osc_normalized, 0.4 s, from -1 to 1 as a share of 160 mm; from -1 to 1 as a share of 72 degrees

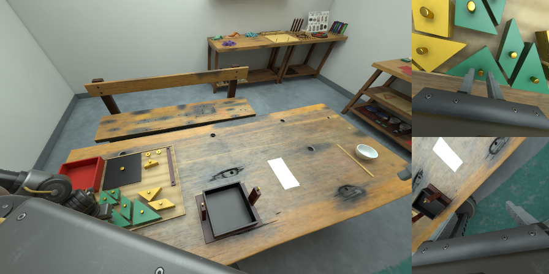R 433 -461 1209, 0 0 -100, 0 -100 0, 110. L 169 472 830, 0 0 -100, 49 -87 0, 28. Base. Head 16 48. Camera 126 22 1547, 64 18 -74, 27 -96 0

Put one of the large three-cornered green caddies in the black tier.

[0.000, 0.000, 0.000, 0.000, 0.000, 0.000, -1.00, -0.001, -0.002, -0.056, 0.000, 0.000, 0.000, 0.49, 0.000, 0.000, 0.000, 0.000, 0.000]
